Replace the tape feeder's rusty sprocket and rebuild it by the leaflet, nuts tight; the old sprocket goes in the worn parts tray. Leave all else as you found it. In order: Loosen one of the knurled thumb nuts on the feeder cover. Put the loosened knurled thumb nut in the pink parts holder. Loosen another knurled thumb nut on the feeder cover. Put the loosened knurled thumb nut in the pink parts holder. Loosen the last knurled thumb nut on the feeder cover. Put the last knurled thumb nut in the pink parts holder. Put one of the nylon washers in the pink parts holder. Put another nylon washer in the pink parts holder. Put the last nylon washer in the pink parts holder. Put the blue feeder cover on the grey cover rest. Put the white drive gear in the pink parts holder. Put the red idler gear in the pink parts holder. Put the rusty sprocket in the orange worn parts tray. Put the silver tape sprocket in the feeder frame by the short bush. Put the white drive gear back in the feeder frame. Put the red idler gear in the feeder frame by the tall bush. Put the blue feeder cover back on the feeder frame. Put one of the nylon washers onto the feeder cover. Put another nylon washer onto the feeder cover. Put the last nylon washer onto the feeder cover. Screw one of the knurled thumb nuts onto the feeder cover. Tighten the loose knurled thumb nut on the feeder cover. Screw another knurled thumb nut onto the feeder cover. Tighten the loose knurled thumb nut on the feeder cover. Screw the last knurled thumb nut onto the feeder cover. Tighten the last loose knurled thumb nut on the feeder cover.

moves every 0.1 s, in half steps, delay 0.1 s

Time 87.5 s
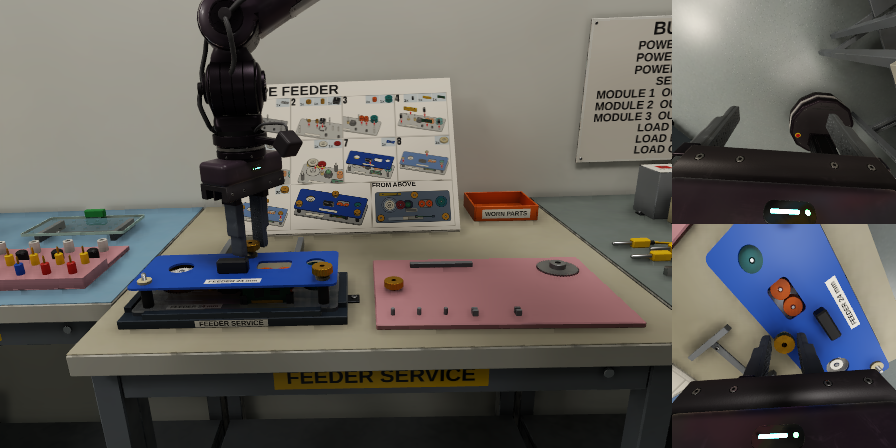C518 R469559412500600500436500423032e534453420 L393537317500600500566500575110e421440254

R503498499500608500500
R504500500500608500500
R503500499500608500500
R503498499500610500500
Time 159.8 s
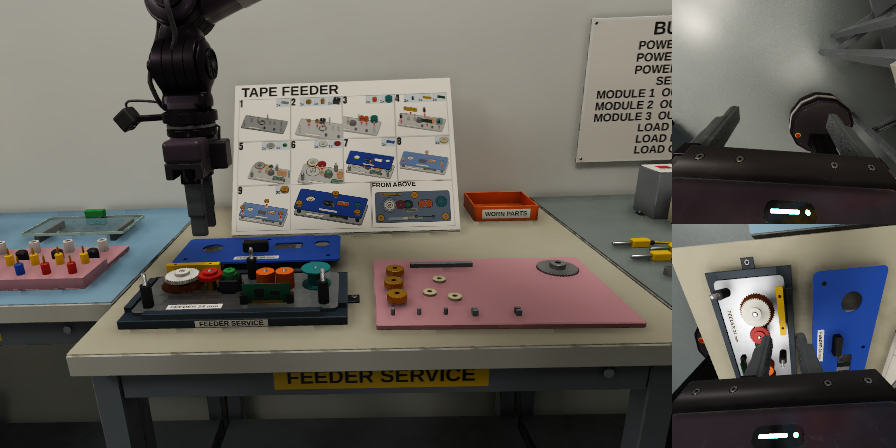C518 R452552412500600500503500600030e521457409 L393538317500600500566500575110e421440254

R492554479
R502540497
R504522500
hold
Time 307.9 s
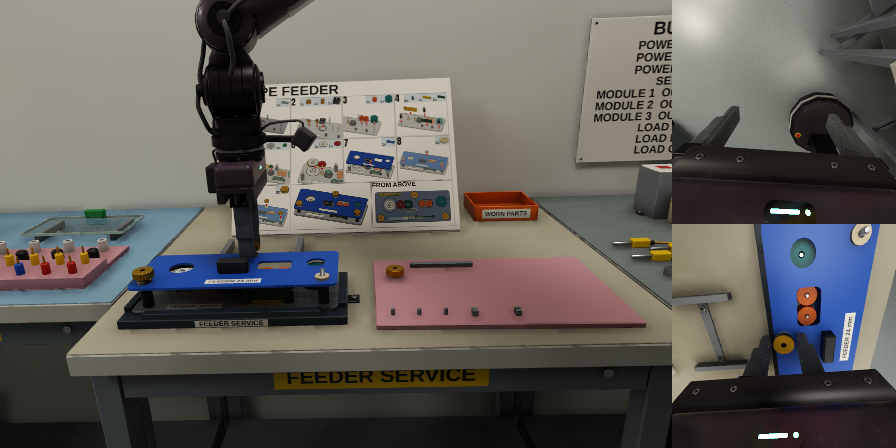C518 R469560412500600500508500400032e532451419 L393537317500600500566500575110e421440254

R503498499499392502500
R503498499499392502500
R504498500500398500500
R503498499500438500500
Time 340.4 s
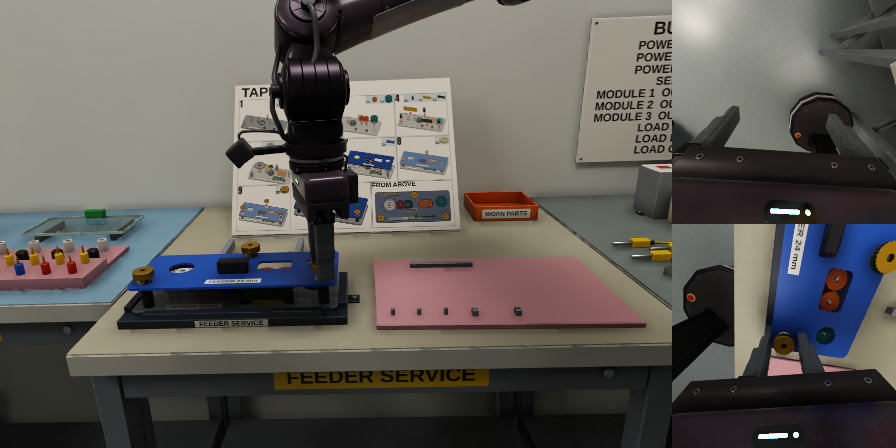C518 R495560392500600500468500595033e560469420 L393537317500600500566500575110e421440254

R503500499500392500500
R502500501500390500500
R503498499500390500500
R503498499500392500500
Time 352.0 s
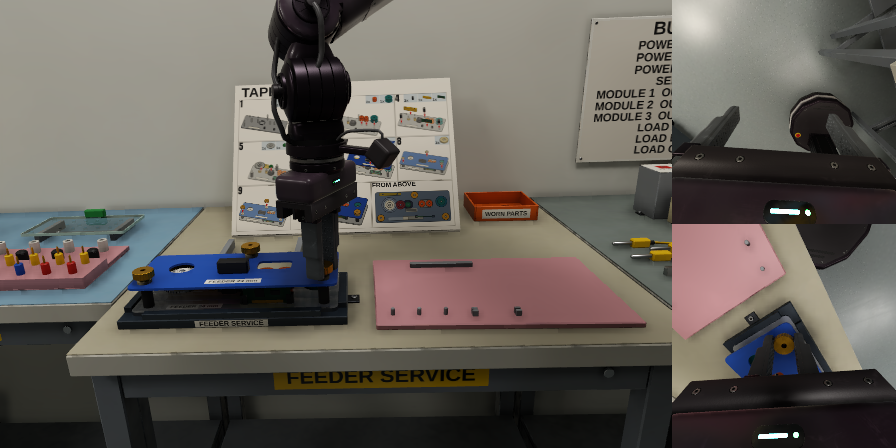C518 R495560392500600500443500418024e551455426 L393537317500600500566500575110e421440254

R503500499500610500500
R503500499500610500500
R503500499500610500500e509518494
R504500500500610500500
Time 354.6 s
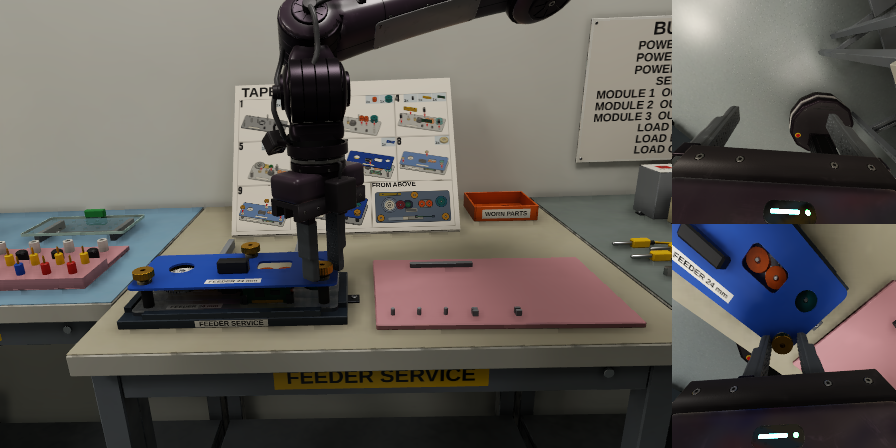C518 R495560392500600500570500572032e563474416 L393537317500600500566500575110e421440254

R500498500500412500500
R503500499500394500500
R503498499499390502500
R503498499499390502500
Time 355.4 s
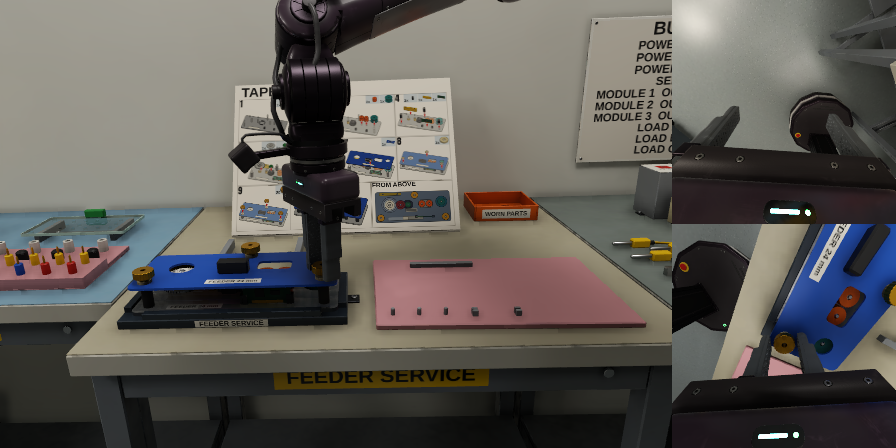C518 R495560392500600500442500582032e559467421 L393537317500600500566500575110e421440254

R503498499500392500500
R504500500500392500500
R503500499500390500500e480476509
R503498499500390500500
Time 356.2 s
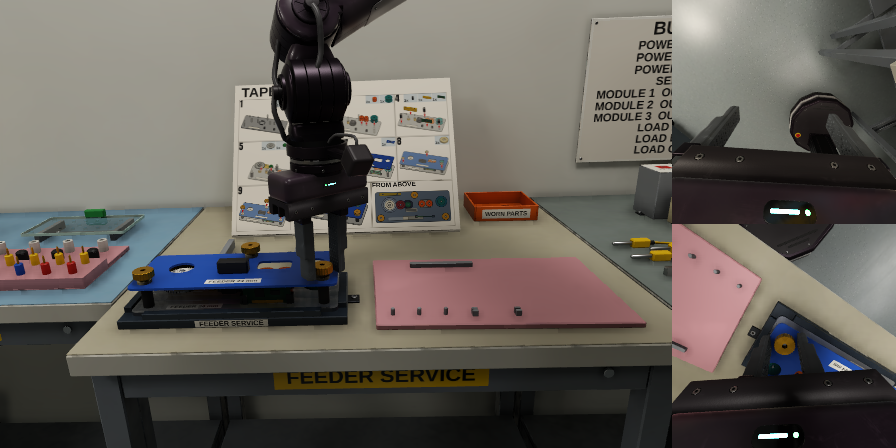C518 R495560392500600500424500435032e553457425 L393537317500600500566500575110e421440254

R503500499500392500500
R503498499500392500500
R503498499500390500500
R503498499500390500500
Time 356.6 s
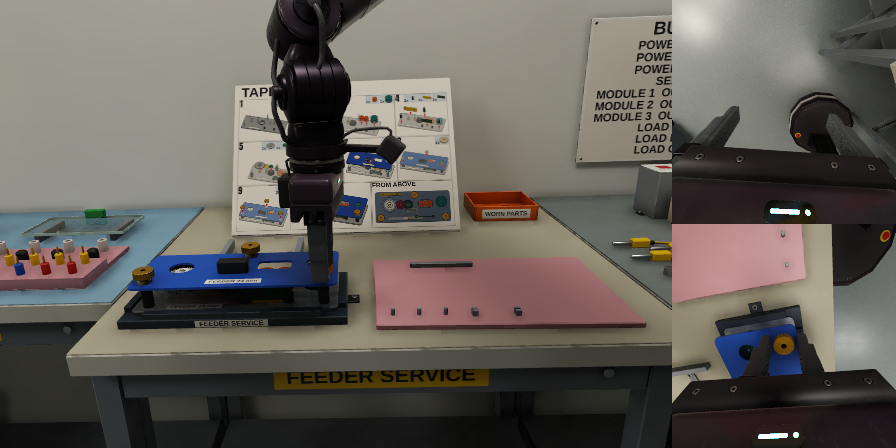C518 R495560392500600500497500400032e548452426 L393537317500600500566500575110e421440254

R503500499500390500500
R503500499500390500500
R503498502500398500500e475472499
R502498501500438500500
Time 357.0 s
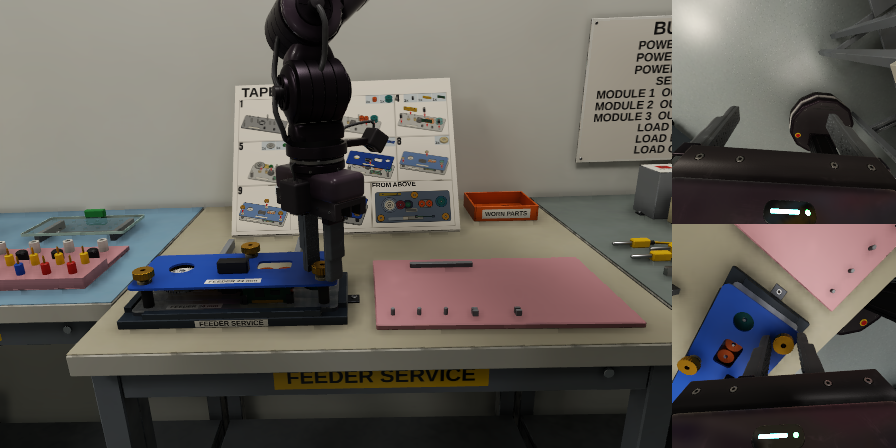C518 R495560392500600501573500431032e544446426 L393537317500600500566500575110e421440254

R502498501500478500500
R504500500
hold
hold
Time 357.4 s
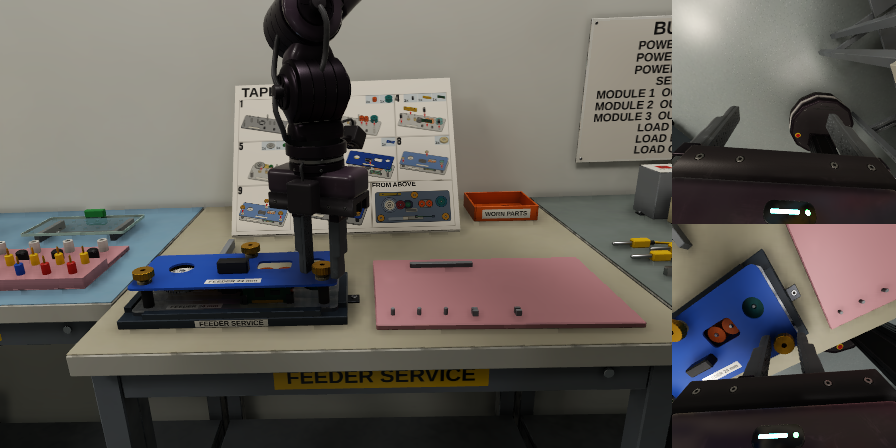C518 R495560392500600500589500455032e542444426 L393537317500600500566500575110e421440254

hold
R503498499500500500468
hold
hold
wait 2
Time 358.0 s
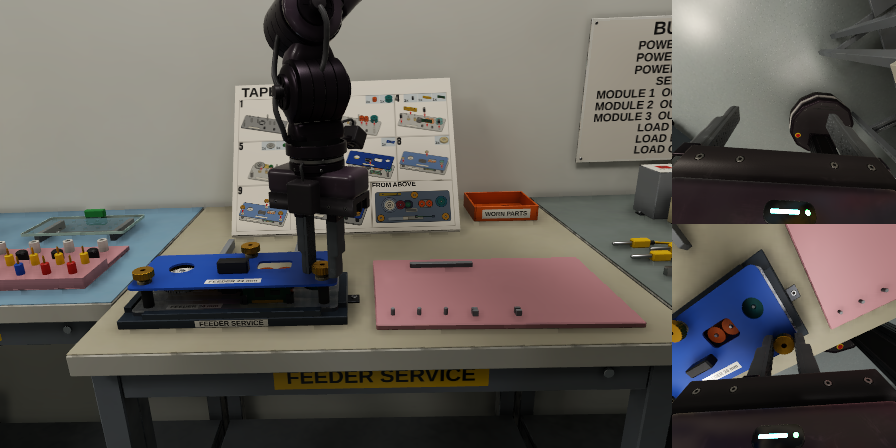C518 R495560392500600500589500454025e542444426 L393537317500600500566500575110e421440254

hold
R503500499499526502500
R503500499499570502500
R503500499499600502500
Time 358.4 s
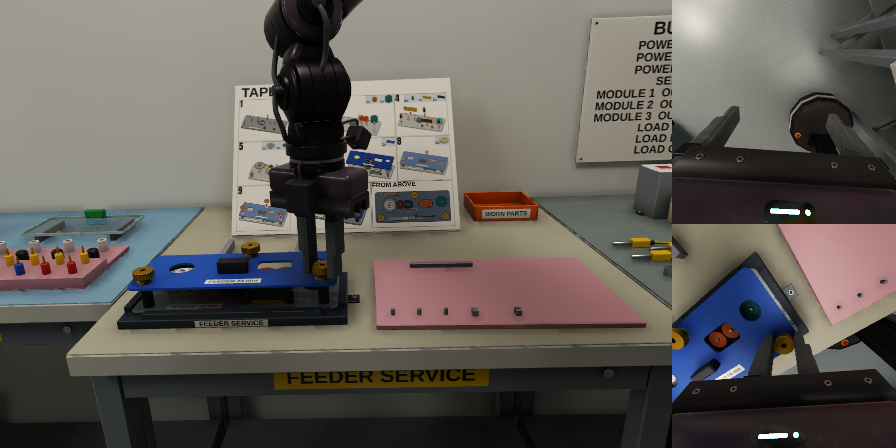C518 R495560392500600500581500441025e543444426 L393537317500600500566500575110e421440254

R503500499499608502500
R503500499500610500500
R503500499500610500500e514522497
R503500499500610500500
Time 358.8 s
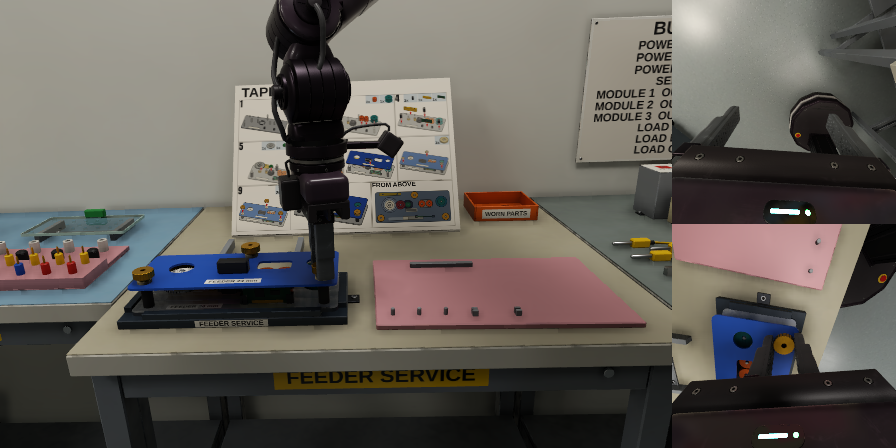C518 R495560392500600500512500401025e548451426 L393537317500600500566500575110e421440254

R503500499500610500500
R503500499500610500500
R503500499500608500500
R503500499500608500500
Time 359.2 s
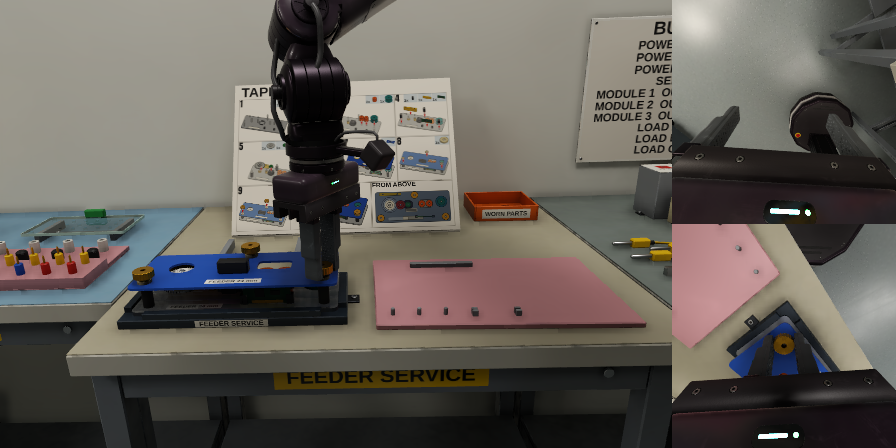C518 R495560392500600500435500424025e552456425 L393537317500600500566500575110e421440254

R502500501500610500500
R502500501500610500500e511520493
R503500499500610500500
R503500499500610500500
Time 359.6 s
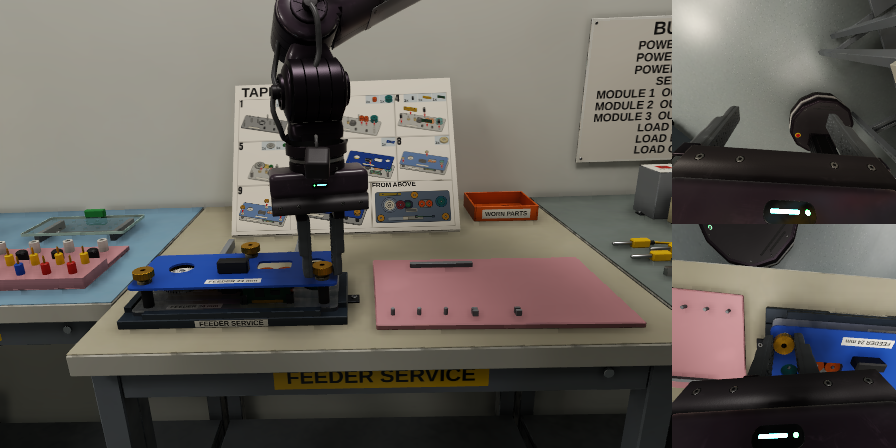C518 R495560392500600500400500497025e555461424 L393537317500600500566500575110e421440254

R504500500500610500500
R504500500500610500500e508518491
R504500500500610500500
R504500500500610500500
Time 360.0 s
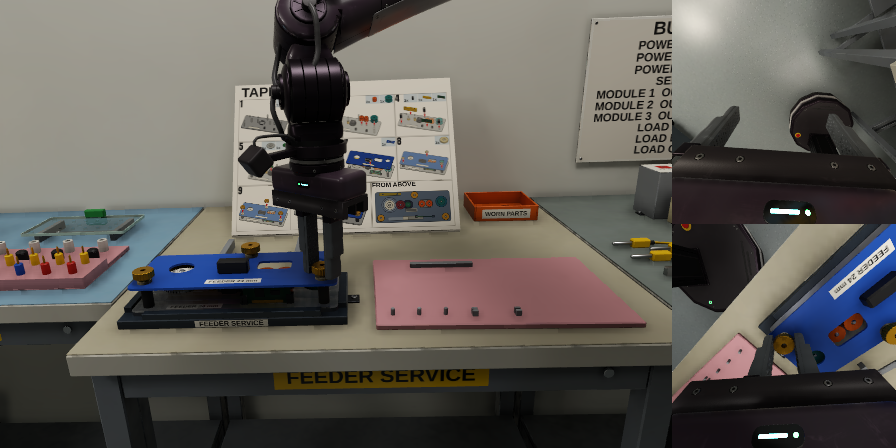C518 R495560392500600500431500572025e558466422 L393537317500600500566500575110e421440254

R504500500500610500500
R504500500500610500500
R504500500500608500500e504516490
R504500500500608500500
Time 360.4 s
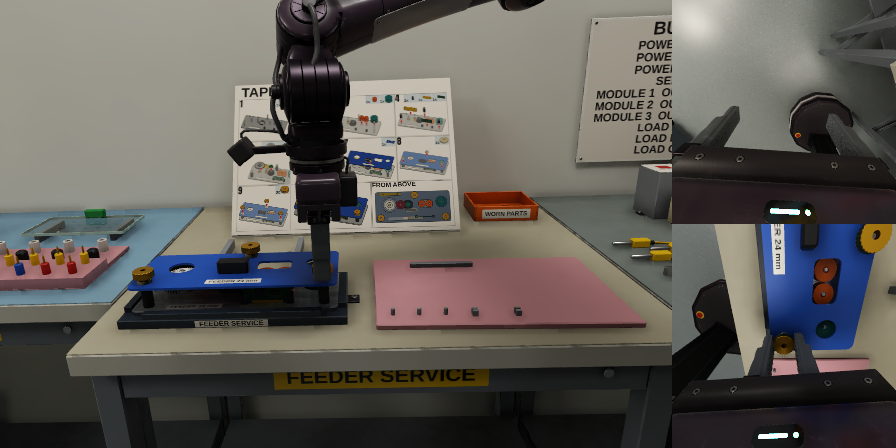C518 R495560392500600500507500600025e561470419 L393537317500600500566500575110e421440254

R504500500500610500500
R504500500500584500500
R504500500500540500500
hold
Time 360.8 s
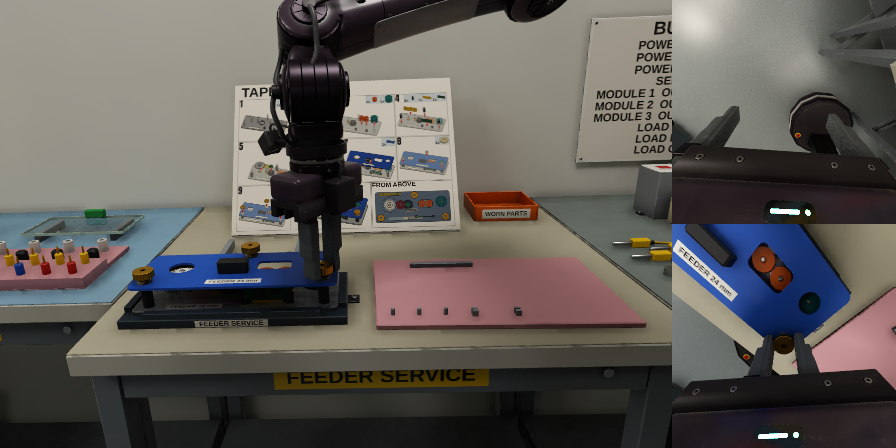C518 R495560392500600500568500573025e563474417 L393537317500600500566500575110e421440254

hold
R504500500500500500510
R504500500500500500507
hold
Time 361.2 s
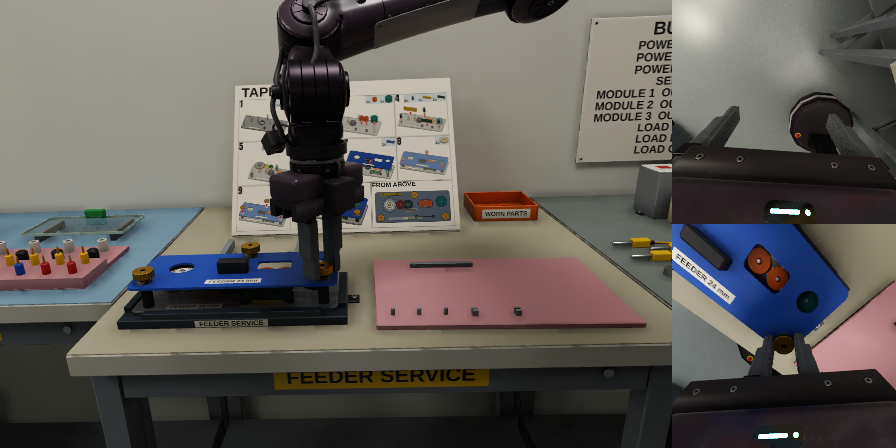C518 R495560392500600500570500571025e563474416 L393537317500600500566500575110e421440254

hold
hold
hold
R501498498500492500500
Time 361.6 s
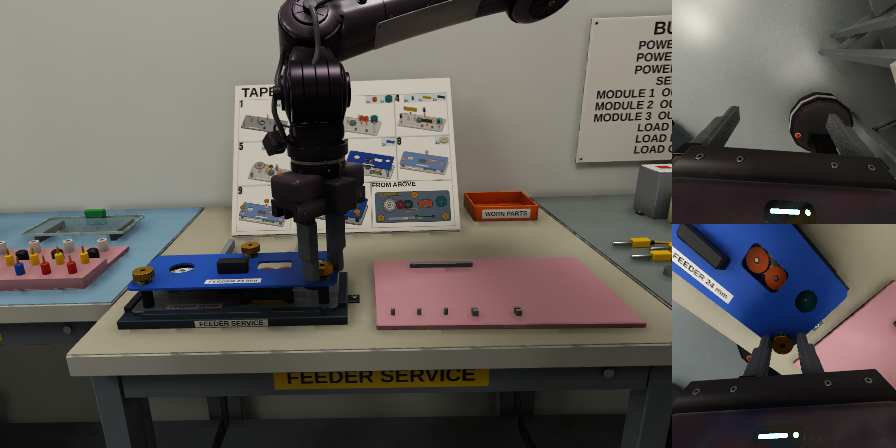C518 R495560392500600500570500571032e563474416 L393537317500600500566500575110e421440254

R501498498500452500500
R501498498500412500500
R503498499500394500500
R502498501500390500500e484476514
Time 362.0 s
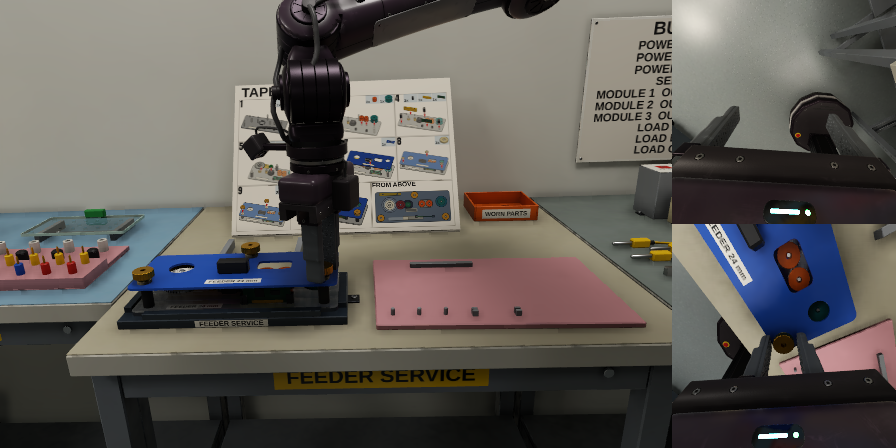C518 R495560392500600500532500595032e562473417 L393537317500600500566500575110e421440254

R503500499500390500500
R503500499500392500500
R503498499500392500500
R500498500499390502500
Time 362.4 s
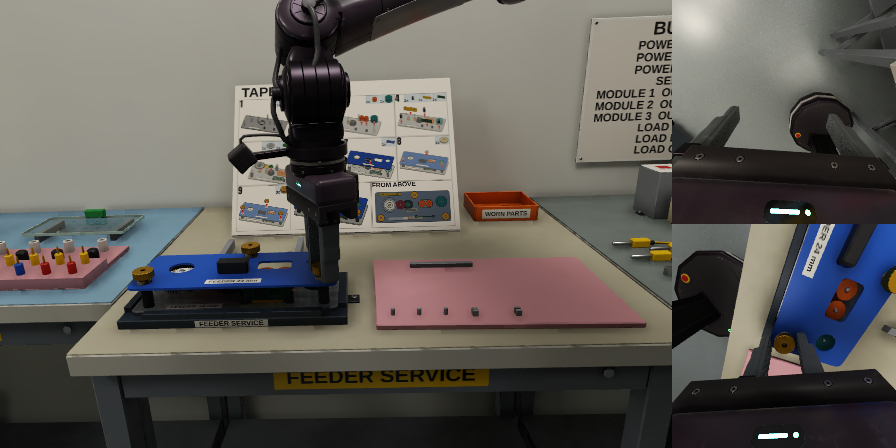C518 R495560392500600500451500587032e560468420 L393537317500600500566500575110e421440254

R503498499500390500500e483476513
R504498500500390500500
R502498501500390500500
R503500499500390500500
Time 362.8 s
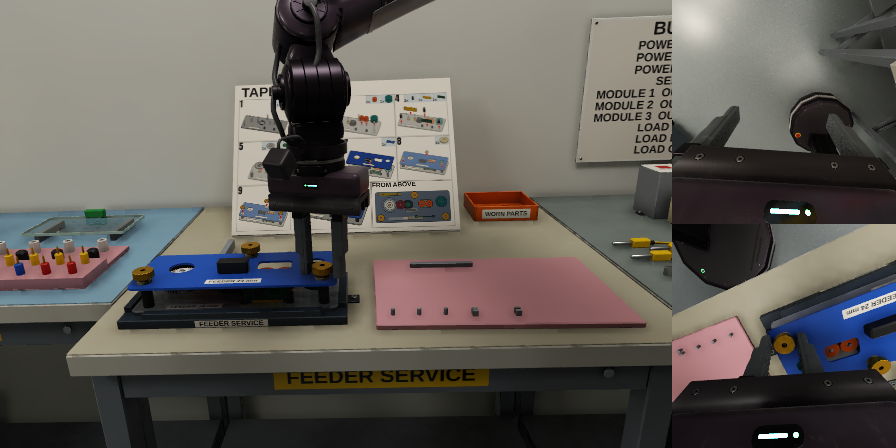C518 R495560392500600500403500522032e557463423 L393537317500600500566500575110e421440254

R501500498500390500500
R503498499500390500500e480474509
R503498499499392502500
R502498501500392500500
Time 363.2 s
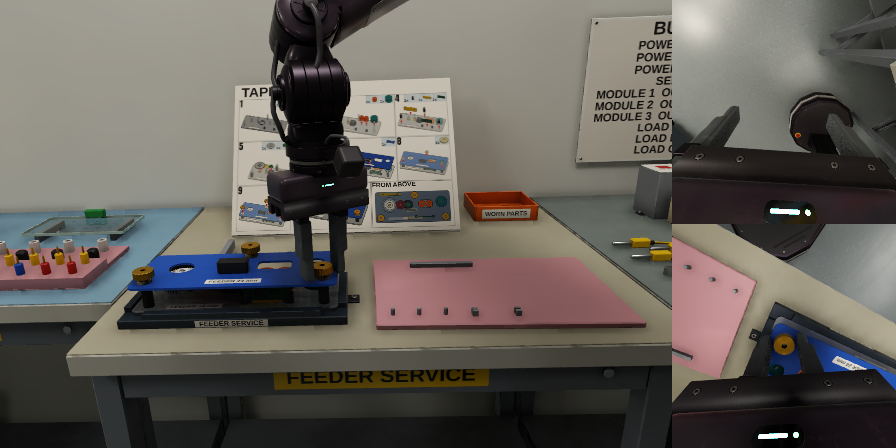C518 R495560392500600500418500443032e553459424 L393537317500600500566500575110e421440254

R504498500500390500500
R503498499500390500500
R503500499500390500500e476472504
R502500501500390500500
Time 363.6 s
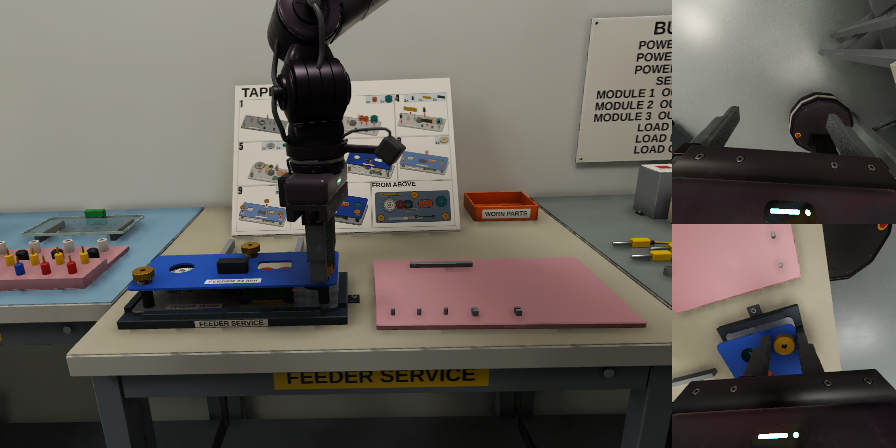C518 R495560392500600500487500401032e550454426 L393537317500600500566500575110e421440254

R503498499500392500500
R503498499500392500500
R503498499500390500500
R503498499500398500500
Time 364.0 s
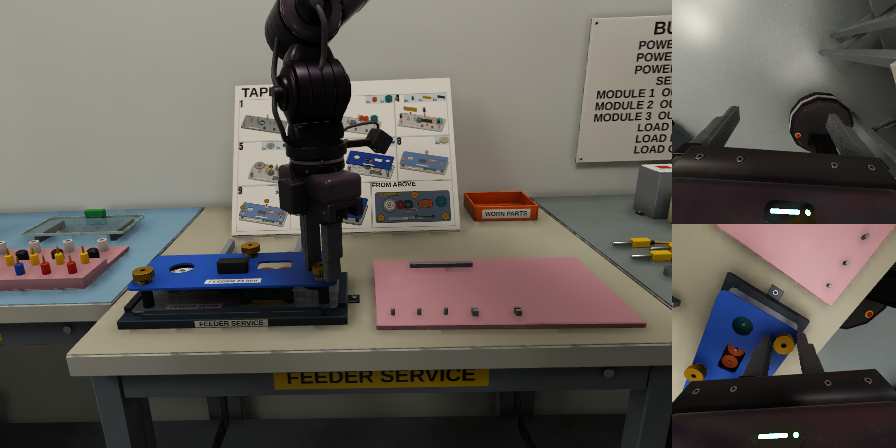C518 R495560392500600501565500424032e545448426 L393537317500600500566500575110e421440254

R503500499500438500500
R502500501500478500500
hold
hold
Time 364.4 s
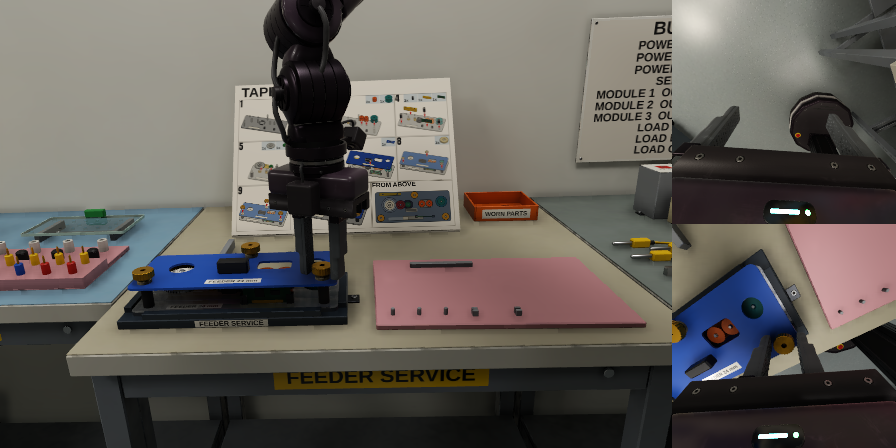C518 R495560392500600501589500454032e542444426 L393537317500600500566500575110e421440254

R504498500499502502468
hold
R503500499500500500500
hold
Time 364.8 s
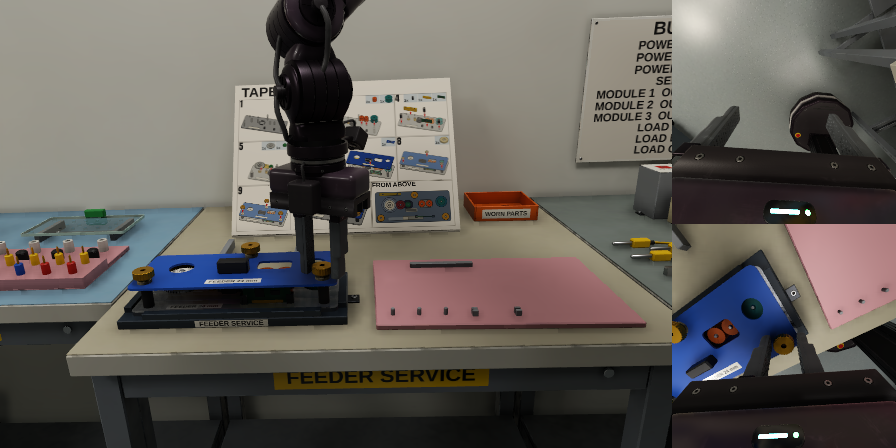C518 R495560392500600500589500454032e543444426 L393537317500600500566500575110e421440254

hold
hold
R503498499500508500500
R503498499500546500500
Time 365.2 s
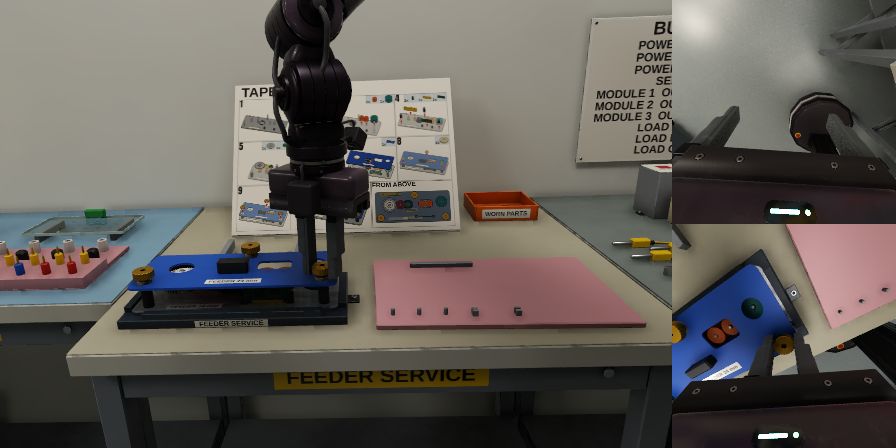C518 R495560392500600500588500453024e543444426 L393537317500600500566500575110e421440254

R503498499500586500500
R503498499500604500500e514520500
R503498499500608500500
R503498499499608502500
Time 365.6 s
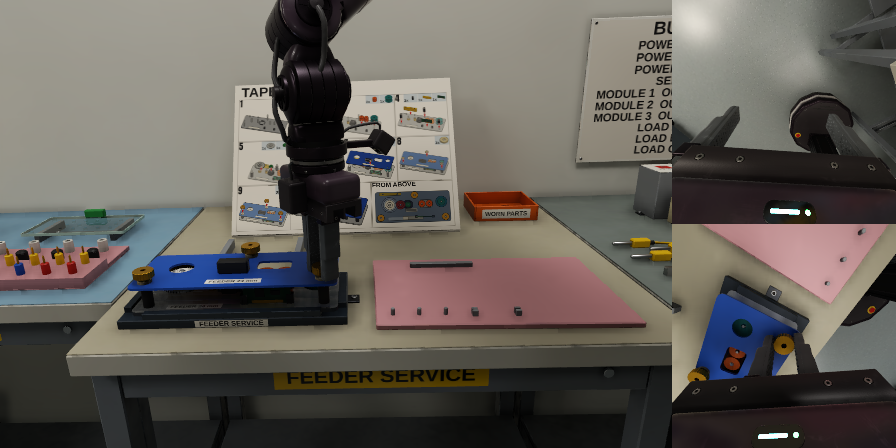C518 R495560392500600500543500410024e545448426 L393537317500600500566500575110e421440254

R503498499499608502500
R503498499500608500500
R503498499500608500500
R503498499500608500500
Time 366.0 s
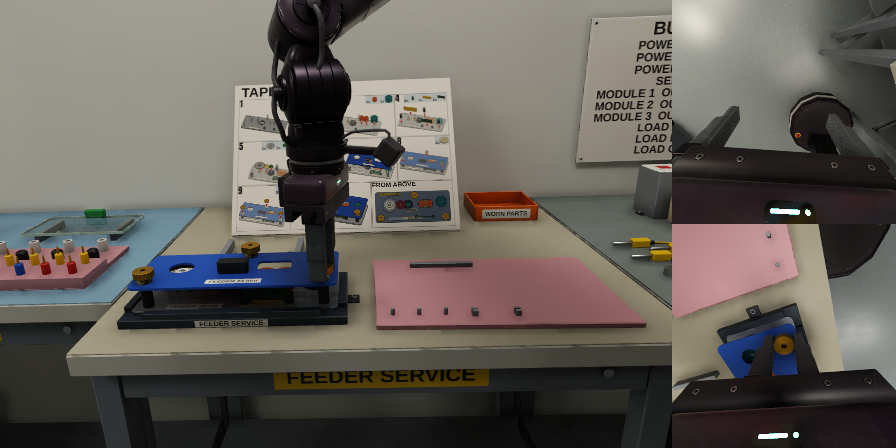C518 R495560392500600500463500407024e550454426 L393537317500600500566500575110e421440254

R503498499500608500500
R503498499500608500500e510518495
R503498499500608500500
R503498499500608500500
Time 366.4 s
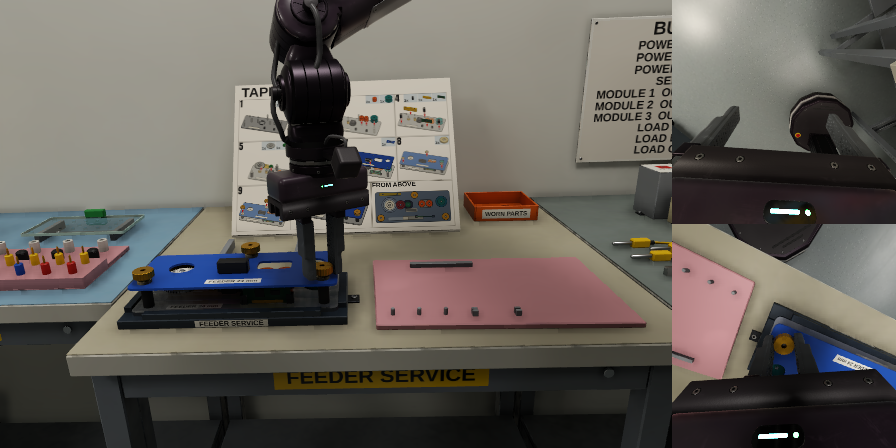C518 R495560392500600500407500463024e554459424 L393537317500600500566500575110e421440254

R504498500500608500500
R504498500500608500500
R504498500500608500500
R504498500500608500500e507516493
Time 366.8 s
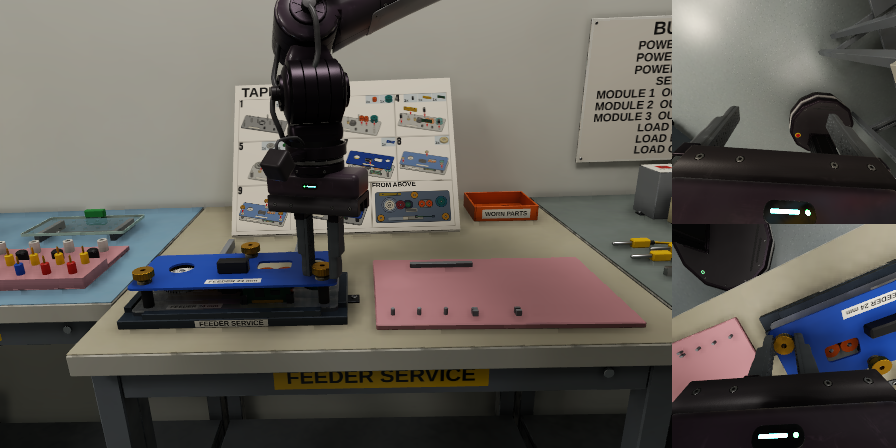C518 R495560392500600500410500543024e557464422 L393537317500600500566500575110e421440254

R504498500500608500500
R504498500500608500500
R504498500500608500500
R504498500500610500500
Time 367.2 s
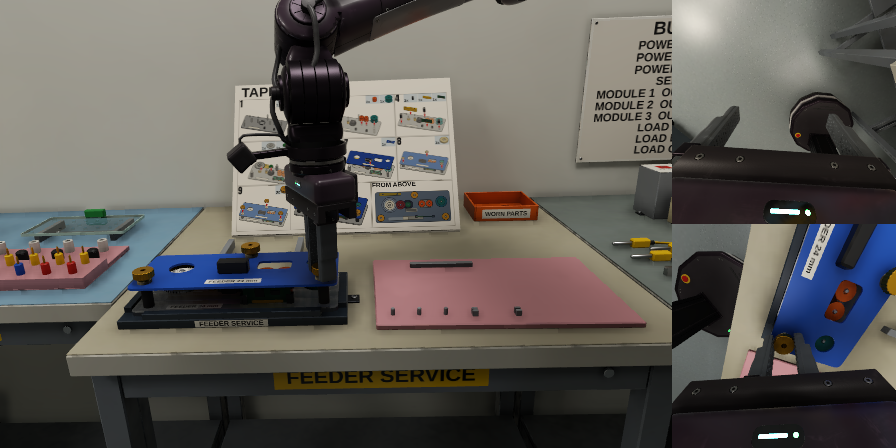C518 R495560392500600500470500595024e560468420 L393537317500600500566500575110e421440254

R503498499500610500500
R503498499500610500500
R502500501500604500500e504512490
R502500501500566500500
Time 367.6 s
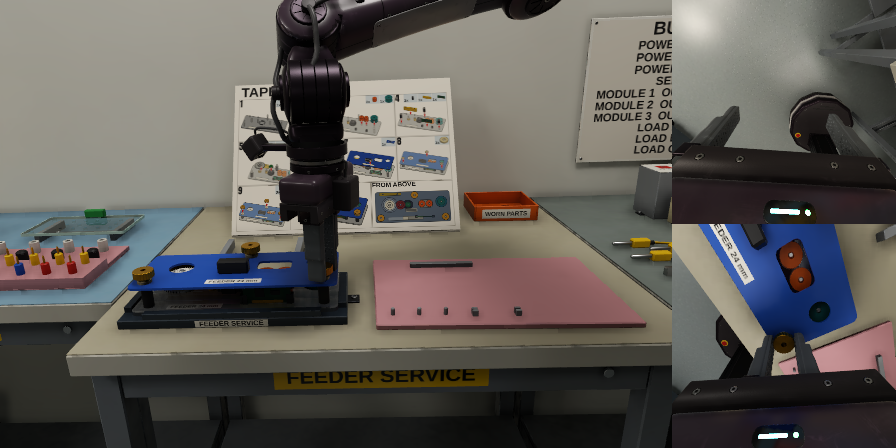C518 R495560392500600500548500588025e562473417 L393537317500600500566500575110e421440254

R502500501500524500500
hold
hold
R502500501502504501526
hold
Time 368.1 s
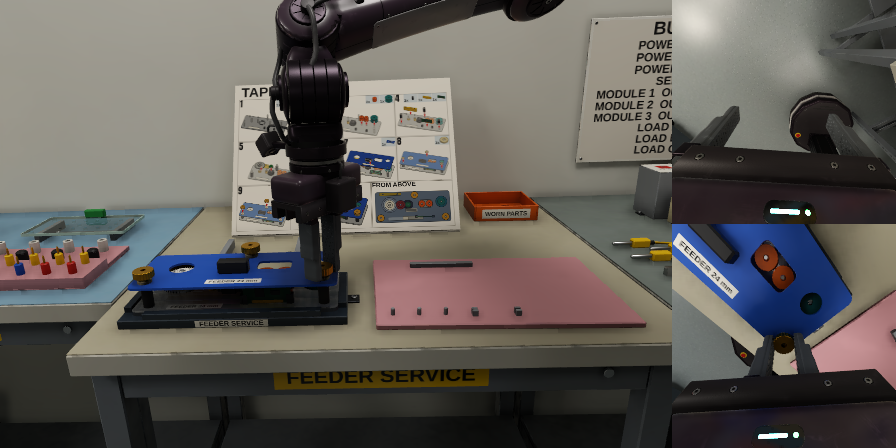C518 R495560392500600500563500577024e562474417 L393537317500600500566500575110e421440254

hold
hold
hold
hold
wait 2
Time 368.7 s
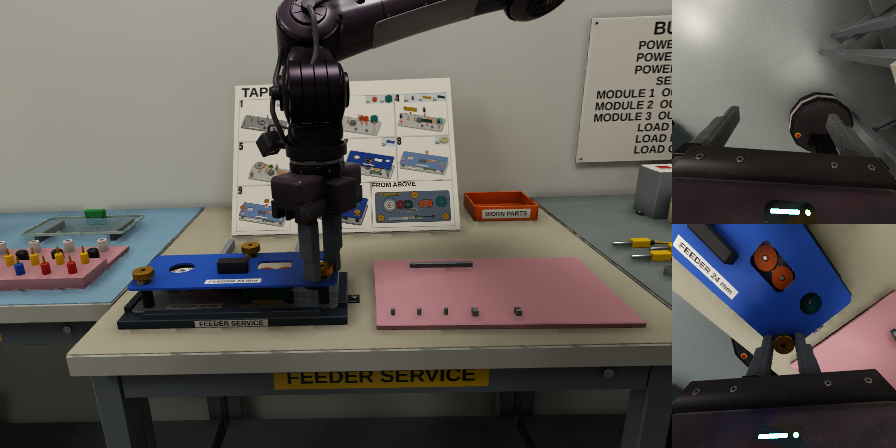C518 R495560392500600500564500577034e562474417 L393537317500600500566500575110e421440254

hold
hold
R506486499
R504464500e492478516
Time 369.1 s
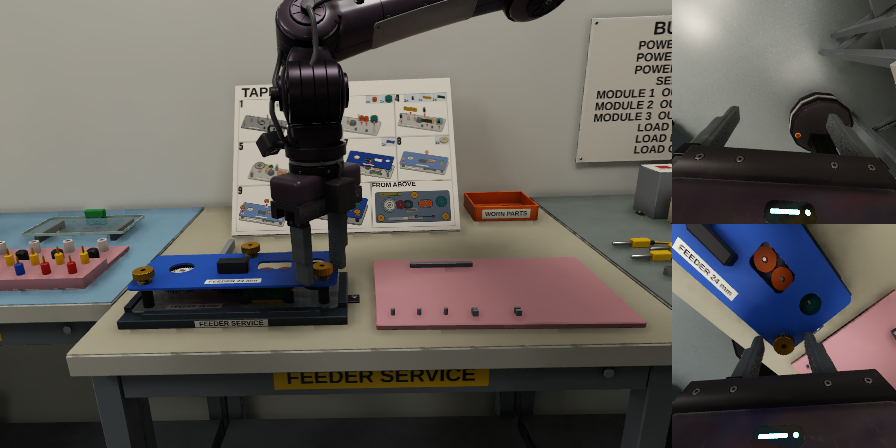C518 R495560392500600500565499576050e562474417 L393537317500600500566500575110e421440254

R510438504e490454531
R520416510e497432543
R540414520e518418547
R564428533e546412543
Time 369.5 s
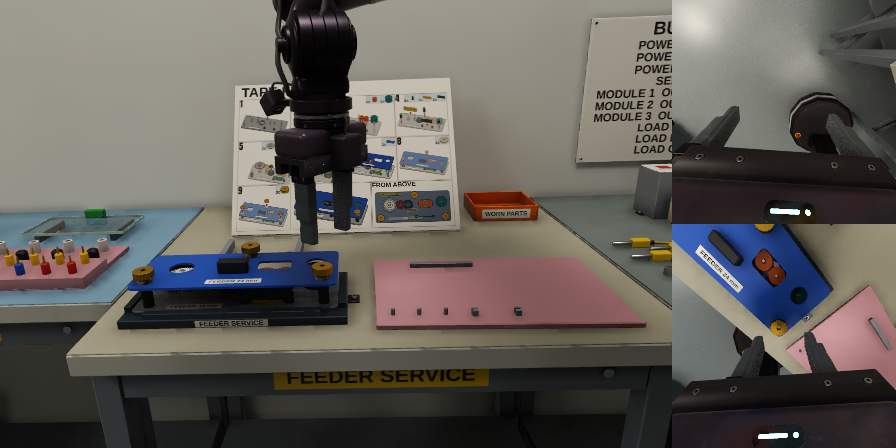C518 R497545393500600501565500576050e562464423 L393538317500600500566500575110e421440254

R582448542e572414533
R590468544e586428518
R581484541
R559494530
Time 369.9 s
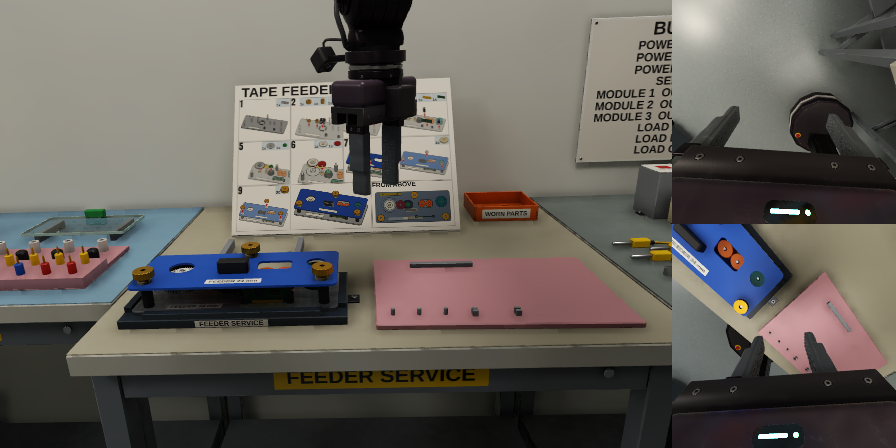C518 R513536401500600501565500576050e577446429 L393537317500600500566500575110e421440254

R534498517
R515500507
hold
hold
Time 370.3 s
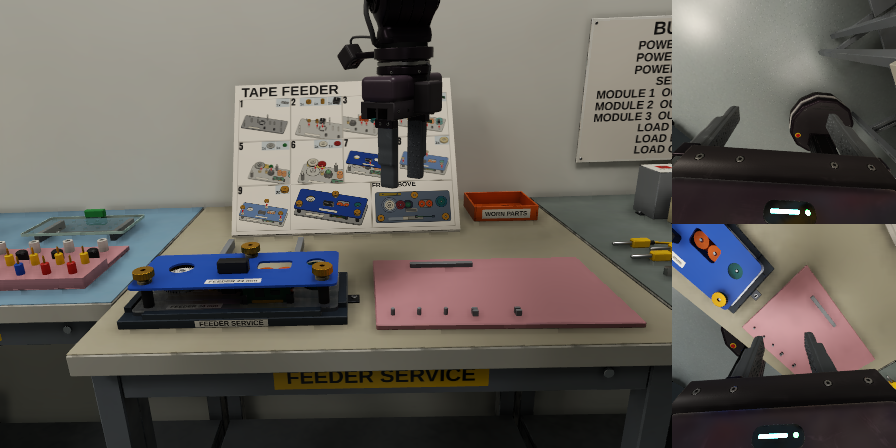C518 R521535406500600500565500576050e587443428 L394537317500600500566500575110e421440254

hold
hold
hold
hold
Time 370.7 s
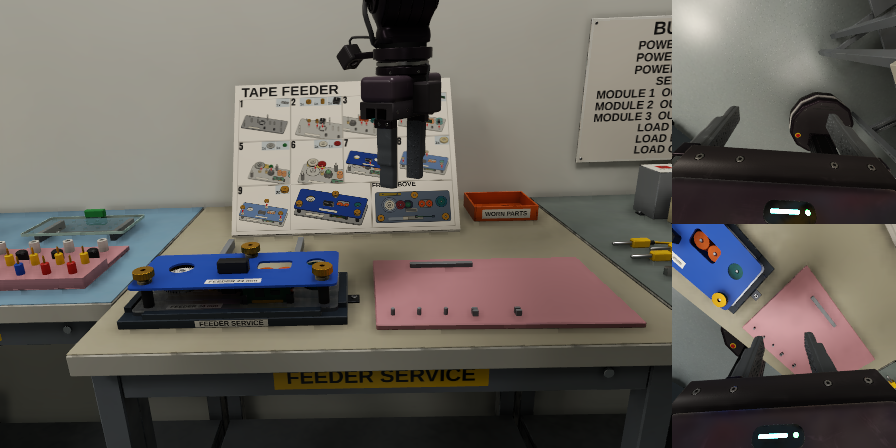C518 R521535406500600500565500576050e587443428 L393537317500600500566500575110e421440254

hold
hold
hold
hold
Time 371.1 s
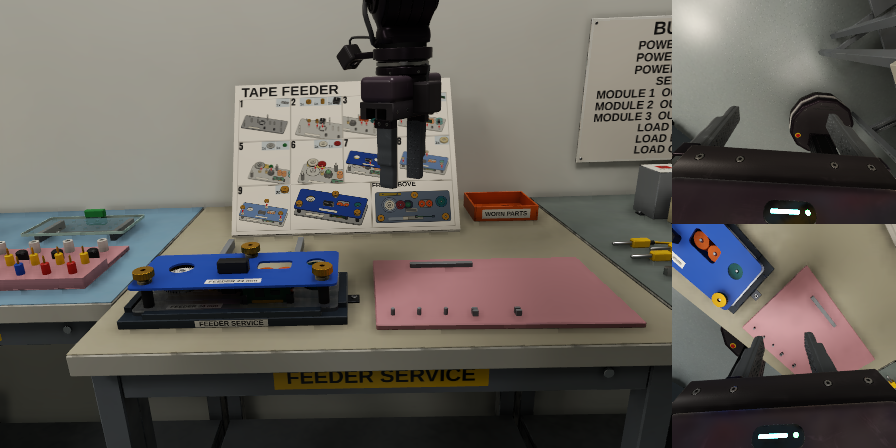C518 R521535406500600500565500576050e587443428 L393537317500600500566500575110e421440254

hold
hold
hold
hold
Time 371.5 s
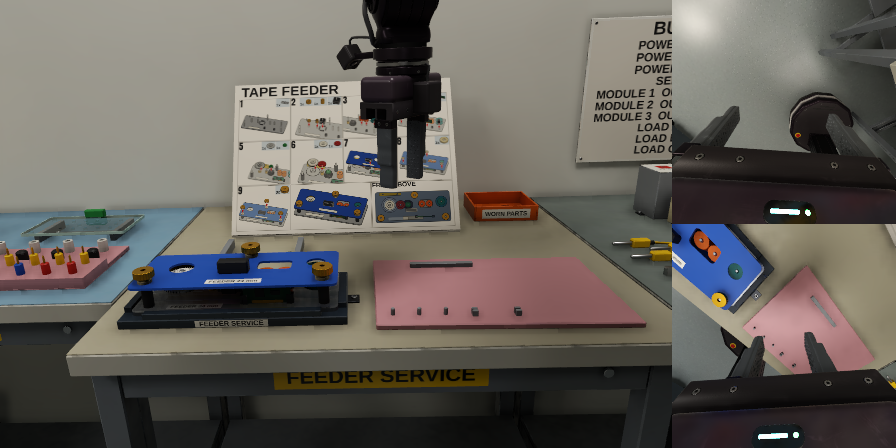C518 R521535406500600500565500576050e587443428 L393537317500600500566500575110e421440254

done
